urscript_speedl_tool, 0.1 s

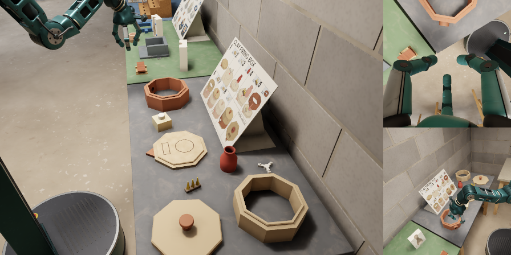R -273 486 1181, 0 100 0, -77 0 -64, 43, tips 0 -30 152, 26 15 153, -26 15 153. Base. Camera 725, -1 62 78, 100 1 0

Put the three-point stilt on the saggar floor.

speedl(in_tool([0.010, -0.006, -0.001, 0.00, 0.00, 0.00]), a=5)
rq_move(181)
set_thumb([0.000, 0.000, 0.000])
set_index([0.000, 0.000, 0.000])
set_middle([0.000, 0.000, 0.000])
set_base([0.115, -0.003, -0.55])
